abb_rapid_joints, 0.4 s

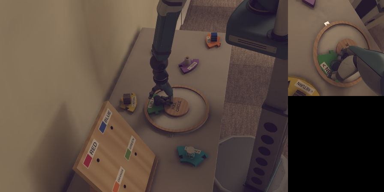R joints -50 70 98 14 -161, 382 339 929, 51 29 -81, -70 -42 -58, 33, tips 17 19 125, 22 65 96, 5 69 101. Torso joints 935. Base. Camera -274 1238 2039, 45 -56 -70, -83 -55 -9
MoveAbsJ [-49.6,69.7,97.5,14.4,-160.8], vmax, fine, tool0;
g_MoveTo 33.4;
Set_thumb [17.2,18.9,125.0];
Set_index [22.3,65.4,96.2];
Set_middle [4.6,69.1,100.6];
Set_torso [935.4];
Set_base [0.0,0.0,0.0];

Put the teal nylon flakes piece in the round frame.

MoveAbsJ [-49.6,69.6,97.7,14.3,-160.7], vmax, fine, tool0;
g_MoveTo 40.2;
Set_thumb [15.5,13.1,123.9];
Set_index [22.3,65.9,96.2];
Set_middle [4.6,69.6,100.6];
Set_base [-0.1,0.0,0.0];
